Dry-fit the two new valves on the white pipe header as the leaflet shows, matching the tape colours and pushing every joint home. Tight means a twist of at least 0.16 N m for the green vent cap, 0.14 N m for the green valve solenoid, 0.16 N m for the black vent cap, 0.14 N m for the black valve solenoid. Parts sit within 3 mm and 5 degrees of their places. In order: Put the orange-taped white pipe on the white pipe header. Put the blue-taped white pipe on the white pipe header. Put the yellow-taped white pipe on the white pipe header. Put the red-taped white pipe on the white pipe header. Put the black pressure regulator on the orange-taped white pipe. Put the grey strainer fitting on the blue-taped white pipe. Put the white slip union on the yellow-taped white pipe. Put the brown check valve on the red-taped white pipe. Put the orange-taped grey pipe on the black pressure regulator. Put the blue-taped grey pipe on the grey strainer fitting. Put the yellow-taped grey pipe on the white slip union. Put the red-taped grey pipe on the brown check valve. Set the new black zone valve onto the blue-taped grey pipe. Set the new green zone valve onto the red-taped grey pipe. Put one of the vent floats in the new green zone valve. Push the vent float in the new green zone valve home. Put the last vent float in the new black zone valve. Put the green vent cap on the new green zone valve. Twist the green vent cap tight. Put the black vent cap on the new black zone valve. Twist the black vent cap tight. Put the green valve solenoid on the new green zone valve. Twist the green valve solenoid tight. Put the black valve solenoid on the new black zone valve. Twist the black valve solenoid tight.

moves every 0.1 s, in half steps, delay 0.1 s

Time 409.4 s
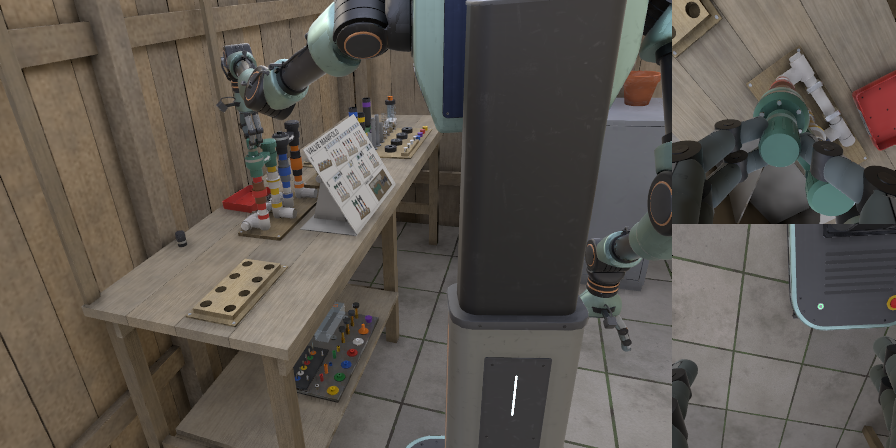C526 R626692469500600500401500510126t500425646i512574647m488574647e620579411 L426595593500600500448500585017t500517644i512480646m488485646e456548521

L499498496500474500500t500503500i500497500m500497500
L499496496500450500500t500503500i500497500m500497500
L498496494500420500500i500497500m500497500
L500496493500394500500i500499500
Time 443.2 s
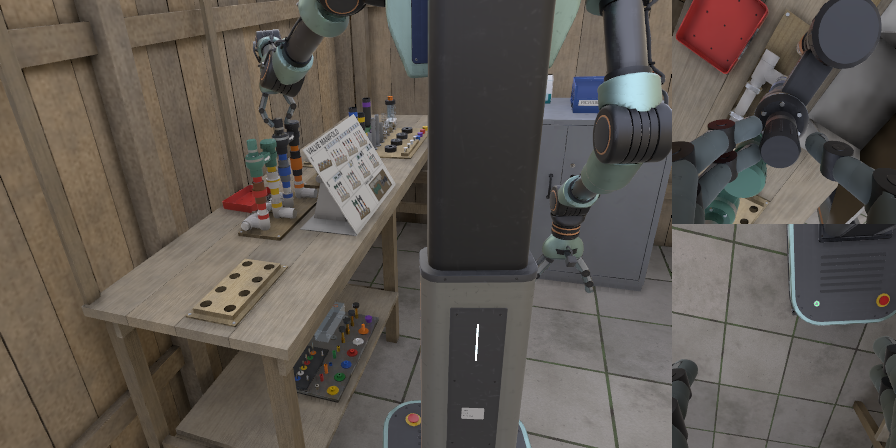C526 R619676504500600500401500510126t500425646i512574647m488574647e613563446 L442590632500600500597500523032t500525646i512476646m488476647e460543556

L500496500501392502500
L500498500501390502500
L500498497500394500500
L500496497500394500500
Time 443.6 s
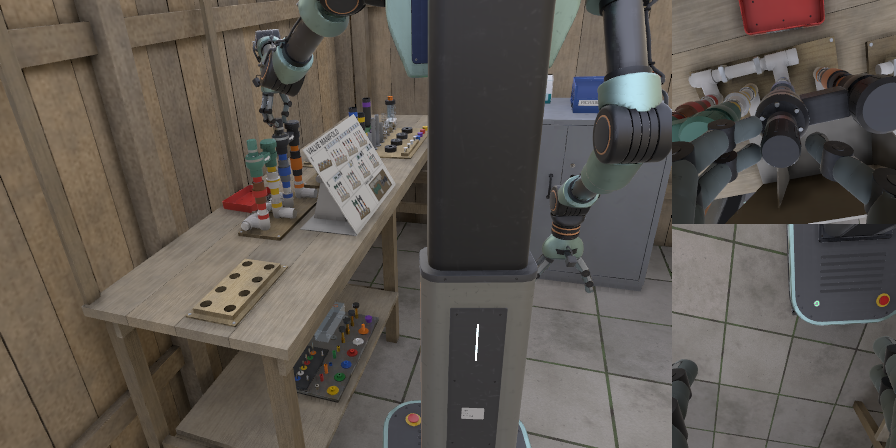C526 R619676504500600500401500510126t500425646i512574647m488574647e613563446 L442590633500600500552500585032t500525646i512476646m488476647e460543556

L500496497500426500500
L500498497500470500500
L500498497500494500500
hold
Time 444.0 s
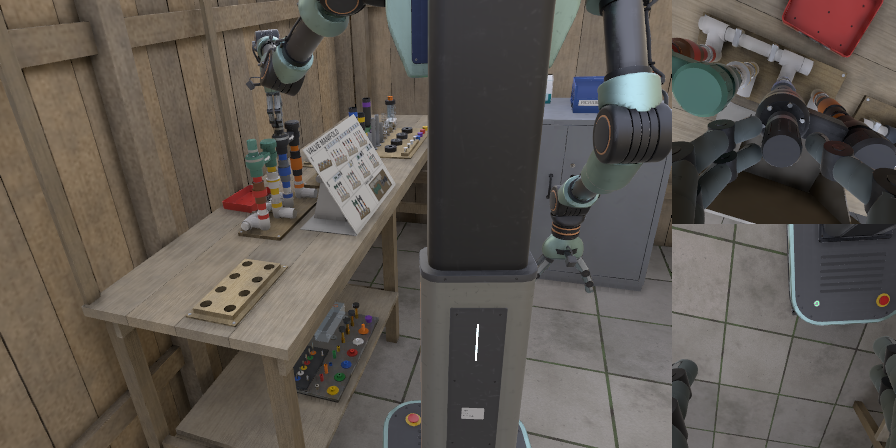C526 R619676504500600500401500510126t500425646i512574647m488574647e613563446 L442590633500600500503500600032t500525646i512476646m488476647e460542556

Lt500497500i500502500m500503500
L503496498500502500500t500495500i500504500m500505500
L503496500500504500500t500495500m500505500
L503498500500506500500t500495500i500504500m500505500
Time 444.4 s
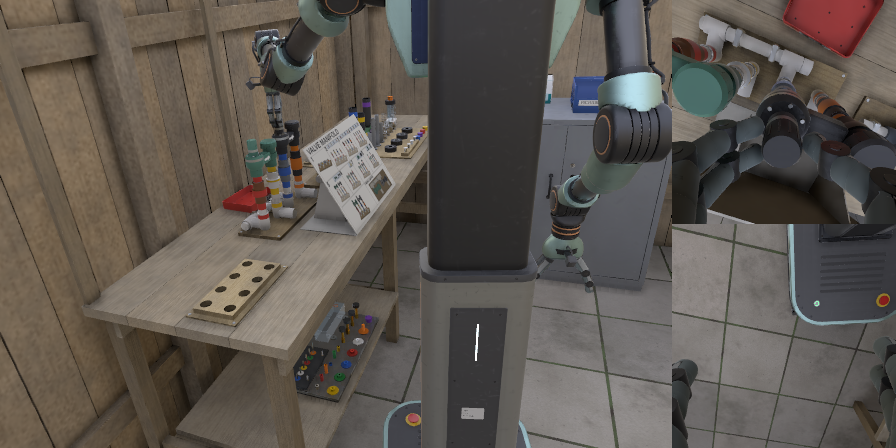C526 R619676504500600500401500510126t500425646i512574647m488574647e613563446 L442590633500600500503500600026t500522646i512478646m488479647e460542556

L503498500500510500500t500495500i500504500m500505500
L502498499500526500500t500498500i500504500m500501500
L503500498501546502500t500490496i500508498m500509497
L504502499501574502500t500477488i500518493m500519492
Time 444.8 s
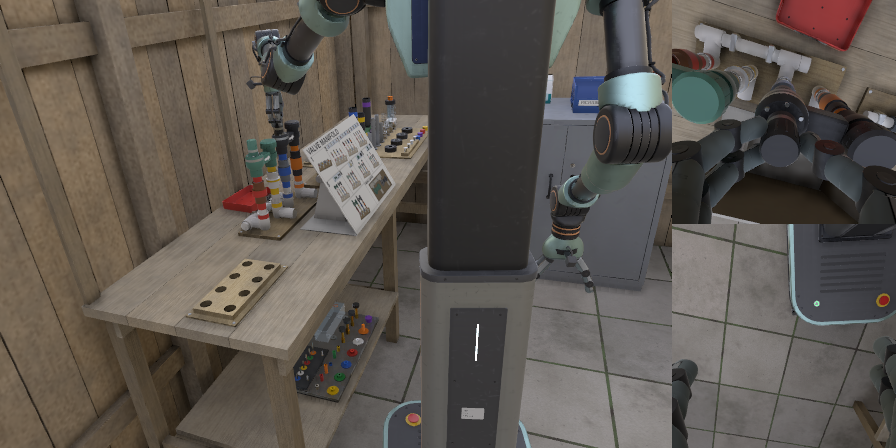C526 R619676503500600500401500510126t500425646i512574647m488574647e613563446 L442590633500600499518501598022t500519646i512480647m488481647e461542557

L506502498500600500500t500466479i500527487m500528486
L505504496500614500500
L504504495500618500500t500468481i500527488m500528487
L504504495500616500500i500527488
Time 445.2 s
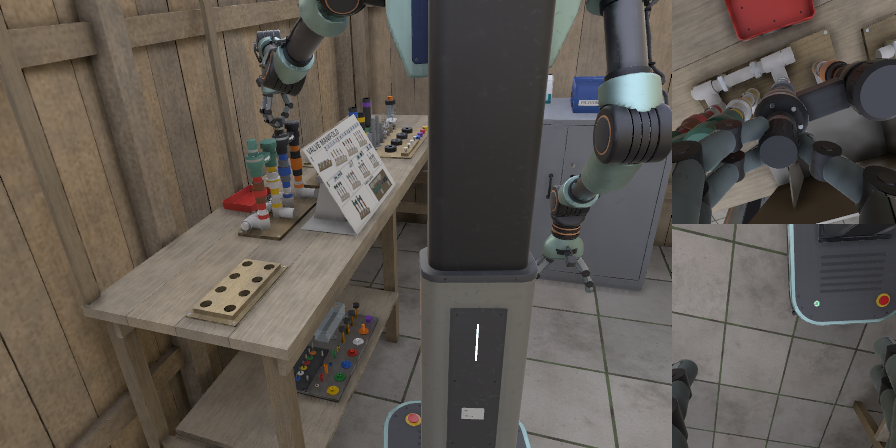C526 R619676503500600500401500510126t500425646i512574647m488574647e613563446 L442590633499600500578501563017t500516644i512481646m488483646e461543557

L504504495499620498500
L502504493500620497500
L501504494500620497500
L501504494500618500500
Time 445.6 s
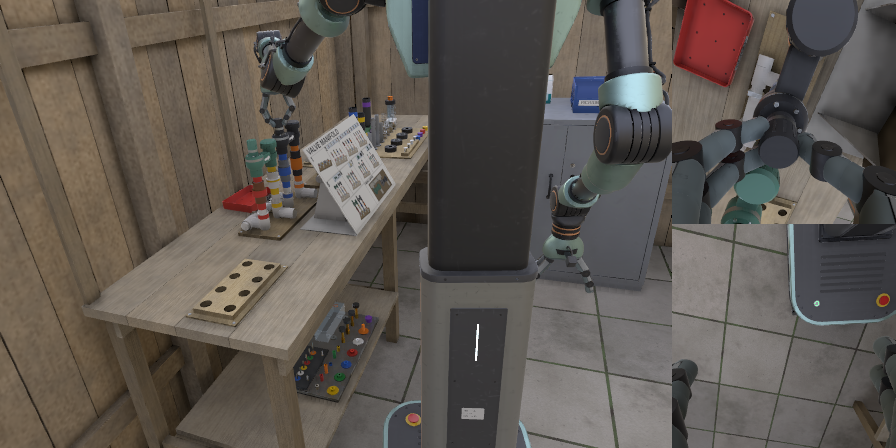C526 R619676503500600500401500510126t500425646i512574647m488574647e613563446 L442590632500600500598501481017t500516644i512481646m488483646e460543555

L501504494500616500500
L501504494499618498500
L499504496499618498500
L499504496499620498500
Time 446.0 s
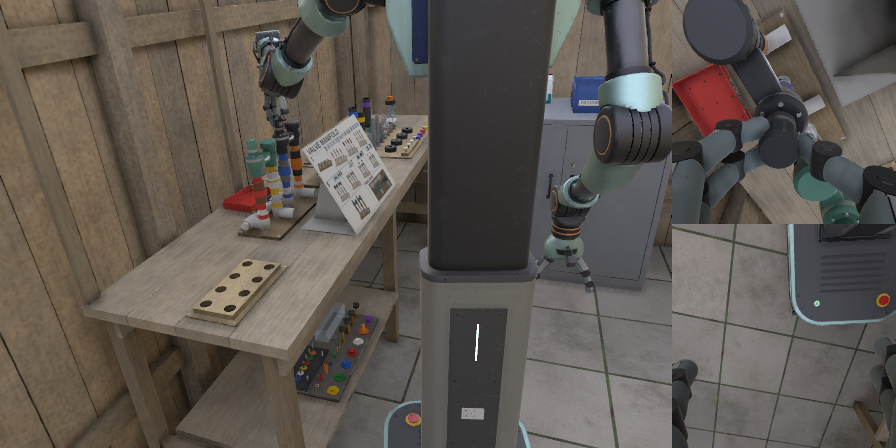C526 R619676503500600500401500510126t500425646i512574647m488574647e613563446 L442590631500600501550501414017t500516644i512481646m488483646e459544554

L499504496500618500500
L498504497498620501500
L499504498498620501500
L499504498497620500500
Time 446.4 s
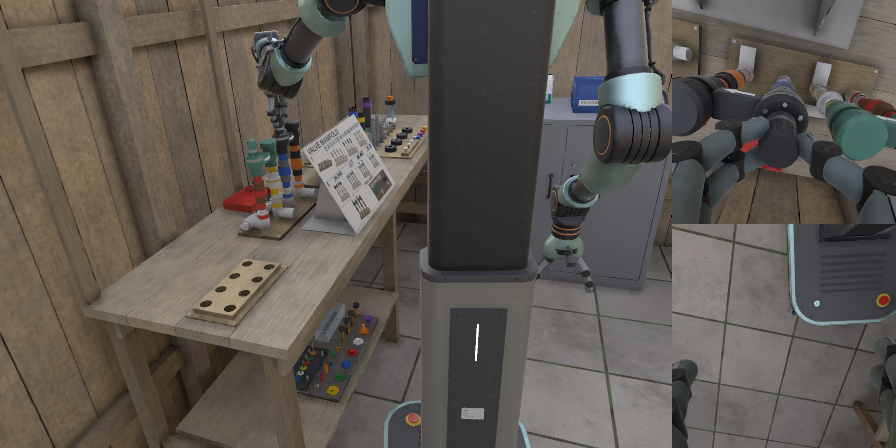C526 R619676503500600500401500510126t500425646i512574647m488574647e613563446 L441590632500600501468501405017t500516644i512481646m488483646e459544554

L499504498497618500500
L499504498498618501500
L500504500500618500500
L500504500500620500500
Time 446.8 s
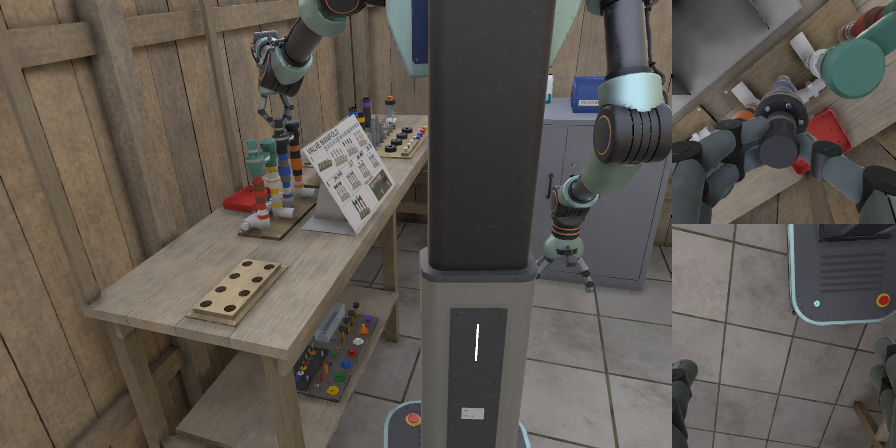C526 R619676503500600500401500510126t500425646i512574647m488574647e613563446 L441591632500600500407500463017t500516644i512481646m488483646e459543555

L500504500498618501500
L500504500498618501500
L503504500500618500500
L503504500500620500500
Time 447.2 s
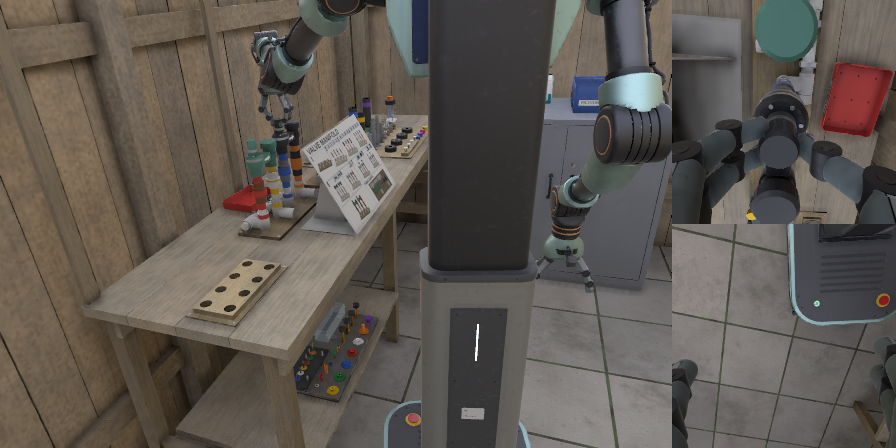C526 R619676503500600500401500510126t500425646i512574647m488574647e613563446 L441591633501600500411501545017t500516644i512481646m488483646e460542556

L504504499500616500500
L503504498501580502500
L500504497501534502500
hold
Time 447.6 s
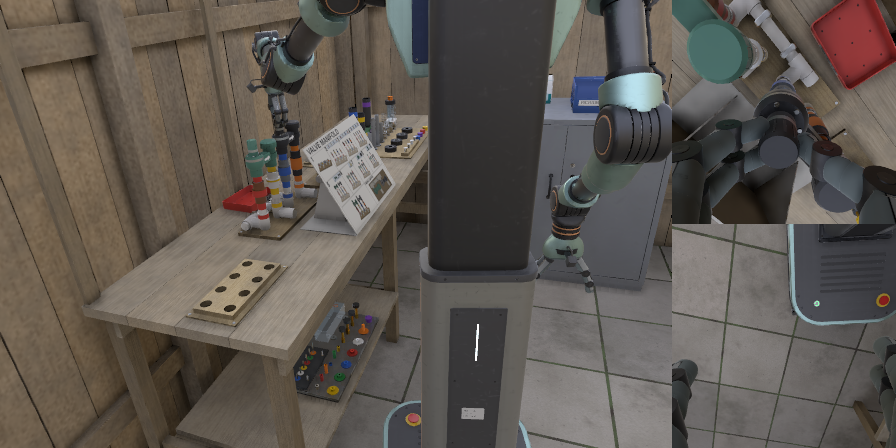C526 R619676503500600500401500510126t500425646i512574647m488574647e613563446 L441591633500600500459500591017t500516644i512481646m488483646e460542557

hold
L500502497t500473486i500524490m500524490
L500500497t500488496i500511497m500510497
Lt500501500i500499500m500499500
L500498497500494500500t500502500i500498500m500498500
L500498497500474500500t500502500i500497500m500497500
L499498496500450500500t500503500i500497500m500497500
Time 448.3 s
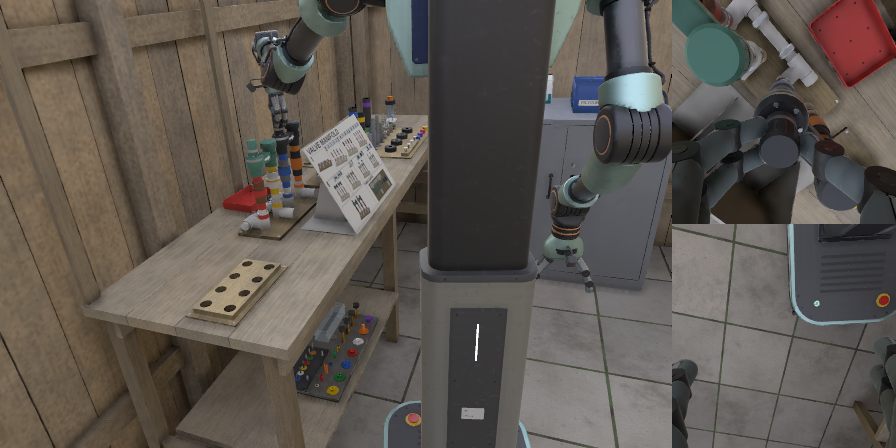C526 R619676503500600500401500510126t500425646i512574647m488574647e613563446 L441590633500600500459500591021t500519645i512480646m488481646e460542557

L499496496500418500500i500497500
L501496494500394500500m500498500
L501496494500382500500t500502500i500499500
L502496493500380500500t500503500
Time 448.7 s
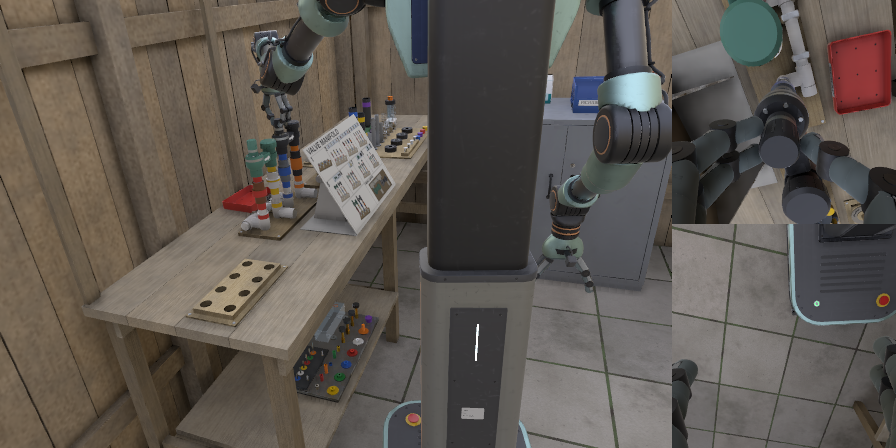C526 R619676504500600500401500510126t500425646i512574647m488574647e613563446 L441590633501600500418501557027t500521645i512477646m488478646e460542556

L504496495500382500500m500499500
L504496495500382500500m500499500
L502496496500380500500
L502496496500380500500t500501500
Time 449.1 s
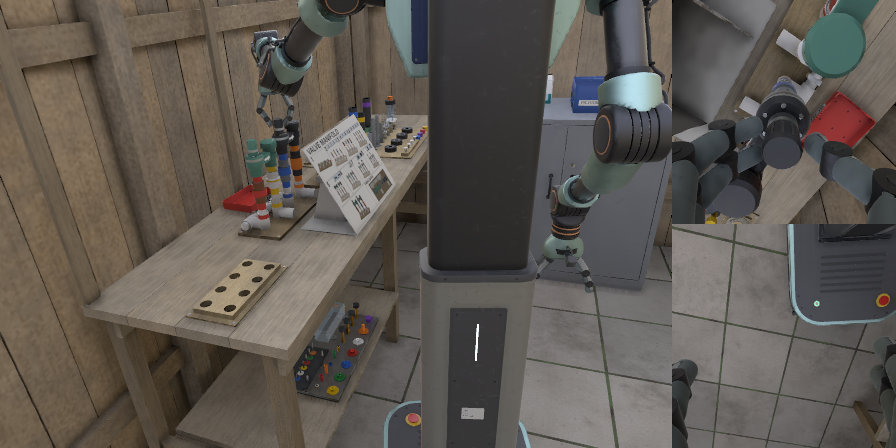C526 R619676503500600500401500510126t500425646i512574647m488574647e613563446 L441590632501600500403501475030t500524645i512476646m488477646e459543555

L502498496500380500500
L504498495500380500500
L505498496500378500500
L503496498500380500500
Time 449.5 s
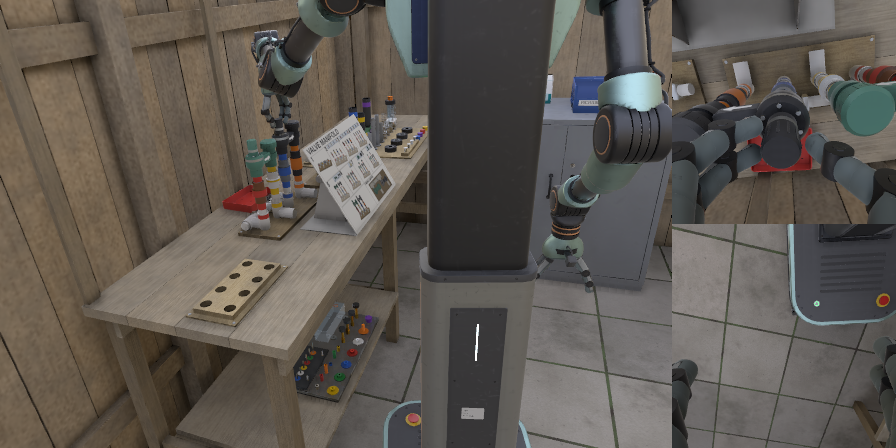C526 R619676503500600500401500510126t500425646i512574647m488574647e613563446 L441590632500600501456501410031t500525645i512476646m488476646e459543555

L503496498500380500500
L503498498500380500500
L504498499500380500500
L504498499500382500500
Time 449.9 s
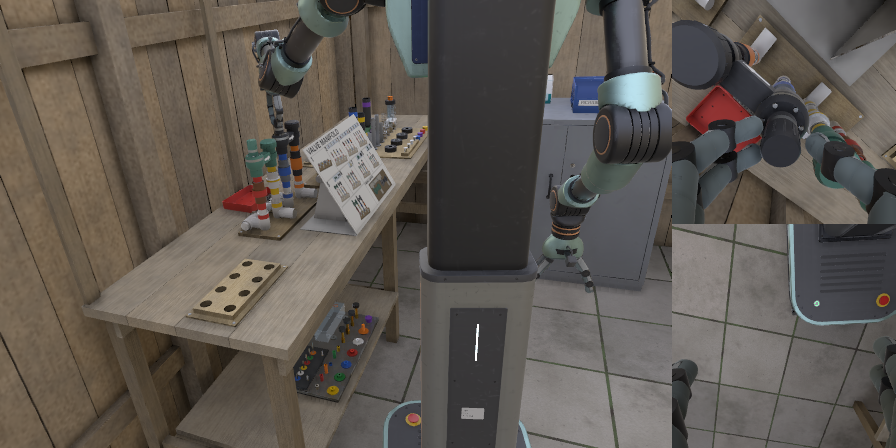C526 R619676504500600500401500510126t500425646i512574647m488574647e613563446 L442590632500600500541500409032t500525645i512476646m488476646e459543555

L504496499500380500500
L504498499500382500500
L503498500500380500500
L502498499500380500500
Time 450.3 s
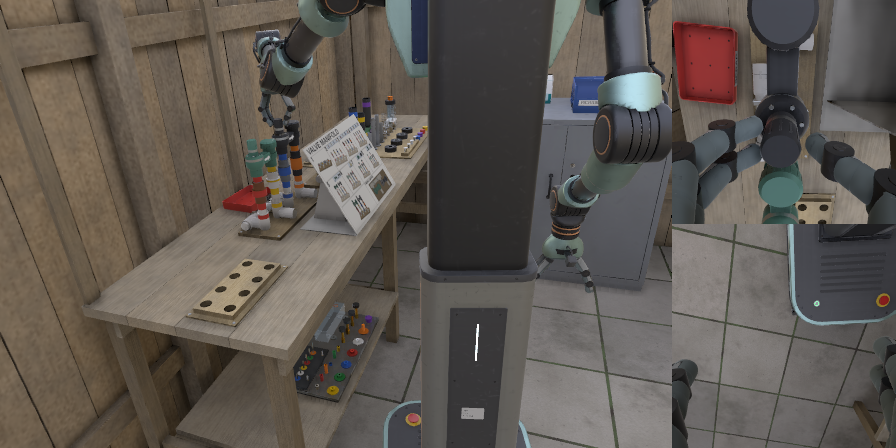C526 R619676504500600500401500510126t500425646i512574647m488574647e613563446 L442590632500600500596500471032t500525645i512476646m488476646e460543555

L500496500500380500500
L500496500500382500500
L500496500501380502500
L502498499501382502500
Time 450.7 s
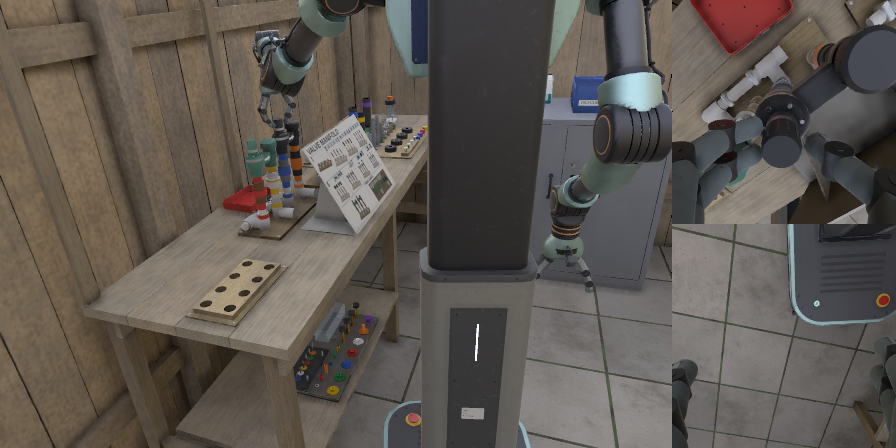C526 R619676504500600500401500510126t500425646i512574647m488574647e613563446 L442590633500600500584500555032t500525645i512476646m488476646e460543556

L500498497500380500500
L500496497500388500500
L500496497500428500500
L502498499500472500500
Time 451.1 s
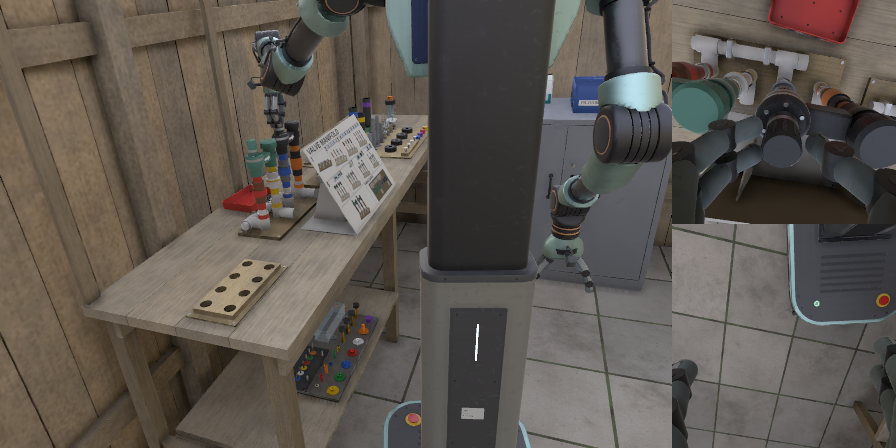C526 R619676503500600500401500510126t500425646i512574647m488574647e613563446 L442590633500600500515500599032t500525645i512476646m488476646e460543556

hold
hold
hold
hold
L502496496
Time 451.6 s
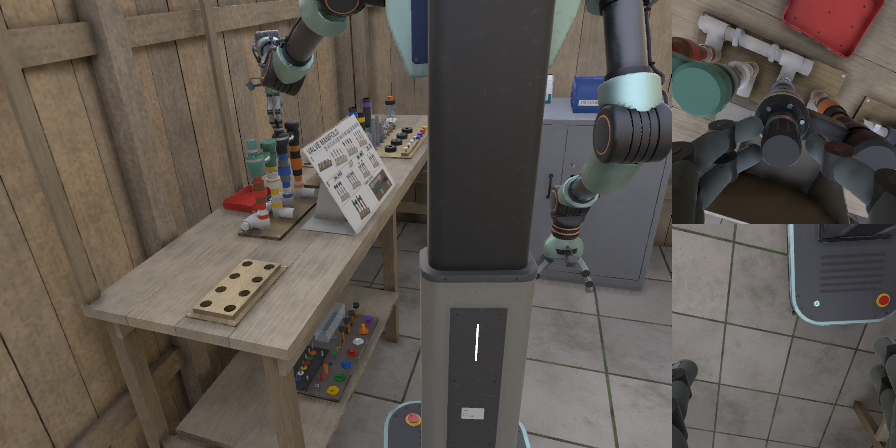C526 R619676504500600500401500510126t500425646i512574647m488574647e613563446 L442590633500600500503500600032t500525645i512476646m488476646e460542556

L501496494
hold
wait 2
Lt500496500i500504500m500505500
L503498500500502500500
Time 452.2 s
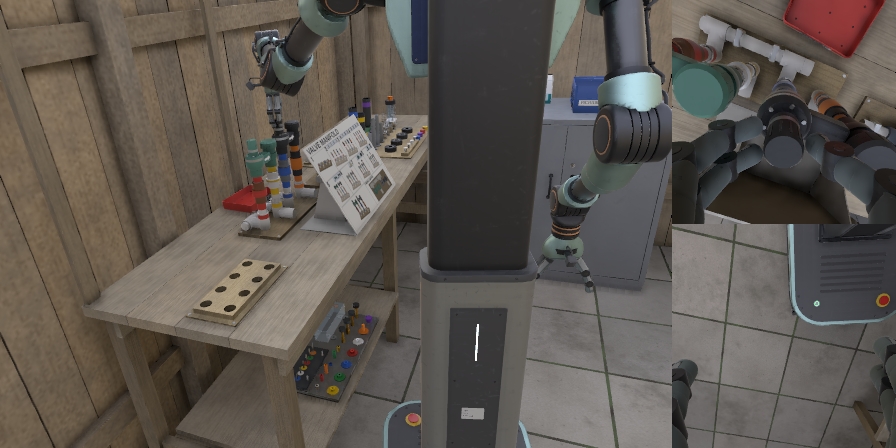C526 R619676503500600500401500510126t500425646i512574647m488574647e613563446 L441590632500600500503500600032t500525645i512476646m488476646e460543556

L503498500500506500500i500504500
L503498500500512500500t500496500i500504500m500505500
L503498498500530500500i500504500m500505500
L503498498501552502500t500496500i500499500m500500501
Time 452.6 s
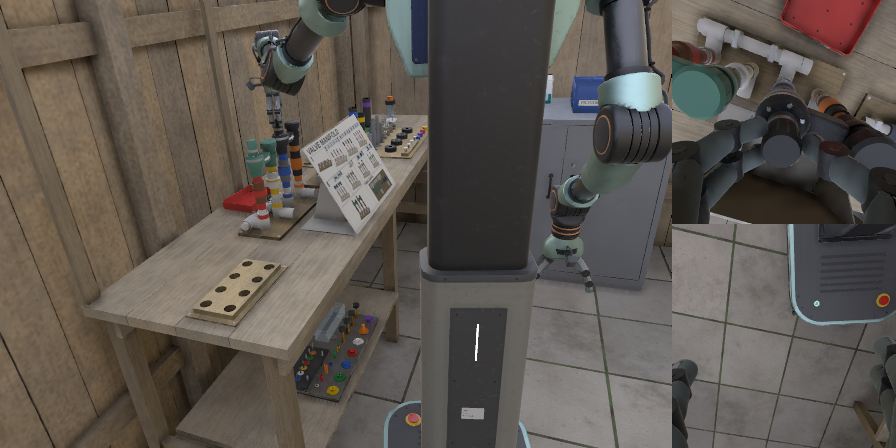C526 R619676504500600500401500510126t500425646i512574647m488574647e613563446 L442590633500600499508501600023t500521645i512480646m488481647e460542557

L503500498501582502500t500495498i500505498m500504498
L505502496500604500500t500481492i500516494m500515494
L505504496500614500500t500470484i500526489m500525488
L505504496500616500500t500468481i500528487m500527487
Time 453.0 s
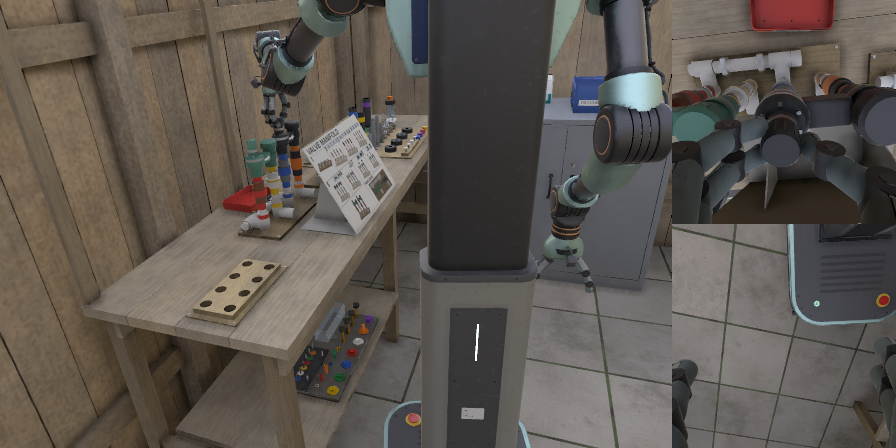C526 R619676503500600500401500510126t500425646i512574647m488574647e613563446 L442591633499600500559501581019t500518645i512481646m488483646e461543556

L504504495500618500500
L504504495499618498500t500469482
L502504493499618498500
L502504493499618498500
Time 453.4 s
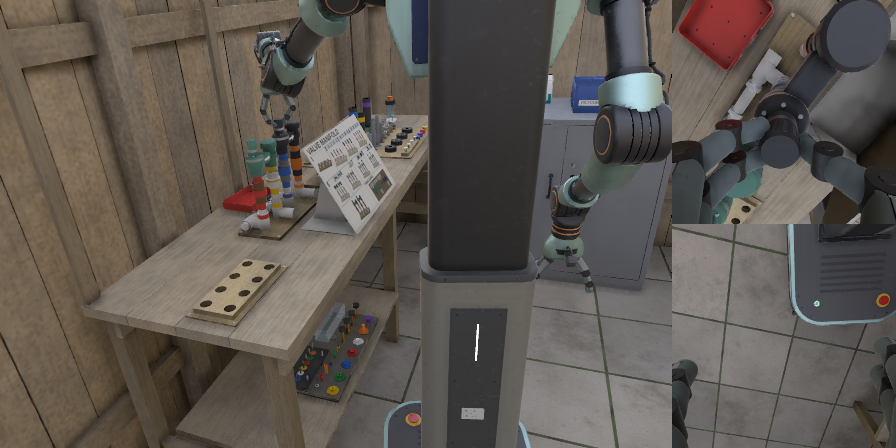C526 R619676503500600500401500510126t500425646i512574647m488574647e613563446 L442591632499600500600501510017t500516644i512481646m488484646e460543556

L502504493500618500500
L502502493499620498500
L500504493499618498500
L500504493499620498500
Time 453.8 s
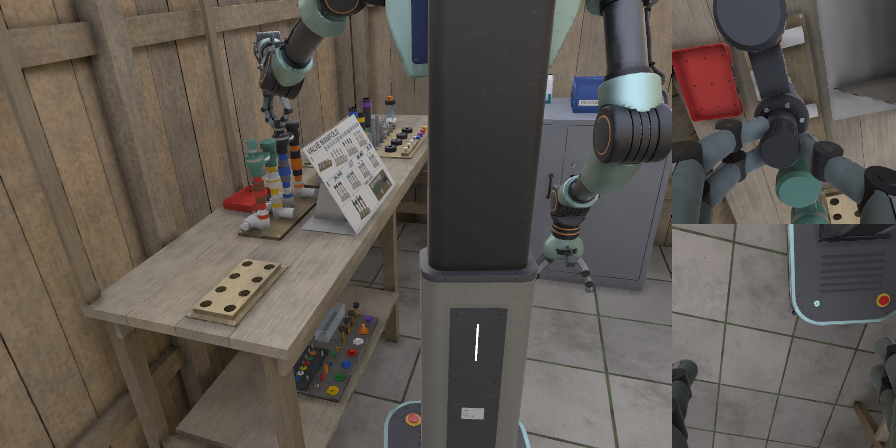C526 R619676503500600500401500510126t500425646i512574647m488574647e613563446 L442591632499600501573501431017t500516644i512481646m488484646e460544554

L501504494499618498500
L499504496499620498500
L498504494499618498500
L498504494498616501500
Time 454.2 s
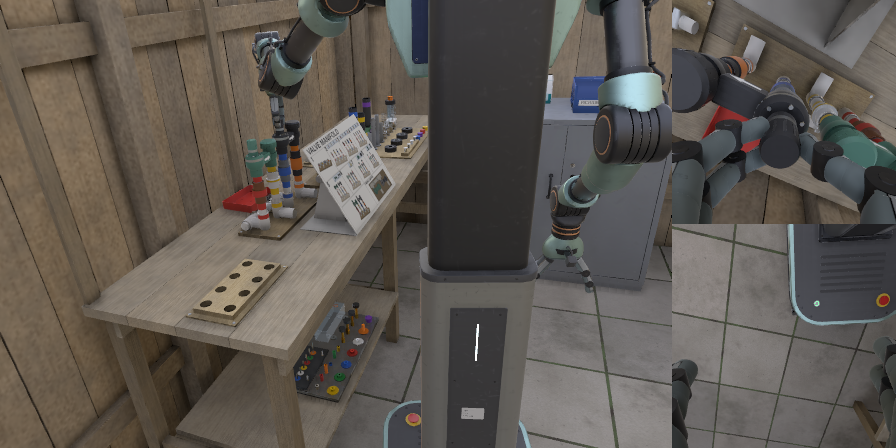C526 R619676503500600500401500510126t500425646i512574647m488574647e613563446 L442591632500600501494501400017t500516644i512482646m488484646e459544554

L498504497498616501500
L498504497497618500500
L498504497497618500500
L499504498498620501500
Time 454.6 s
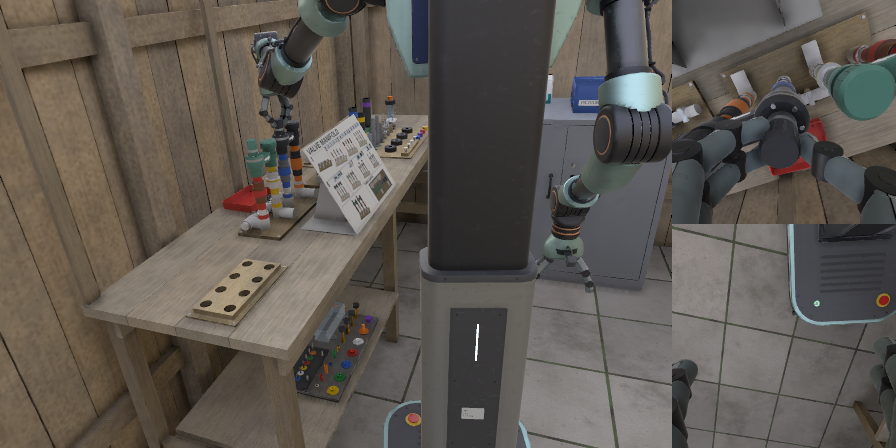C526 R619676504500600500401500510126t500425646i512574647m488574647e613563446 L441591632501600501422501438017t500516644i512482646m488484646e459543555

L499504498500618500500
L499504498500618500500
L502504499498620501500
L502504499498620501500
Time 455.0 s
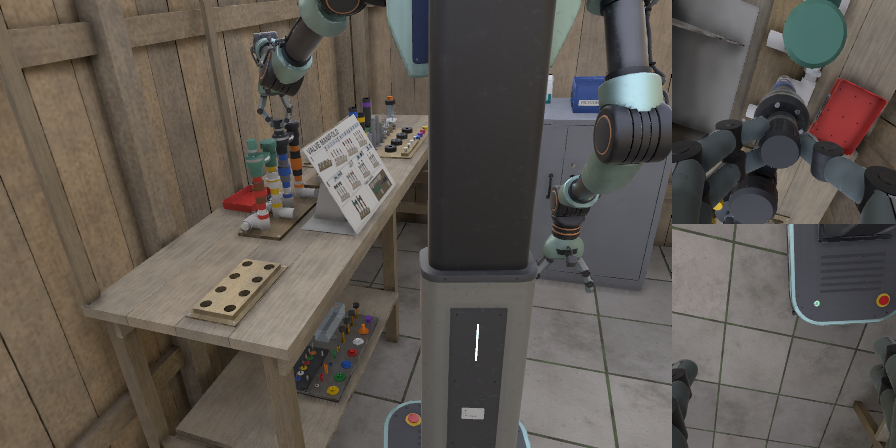C526 R619676503500600500401500510126t500425646i512574647m488574647e613563446 L441591633501600500402501519017t500517644i512482646m488484646e459542556

L502504499500618500500
L502504499501610502500
L500502497501570502500
L500502497
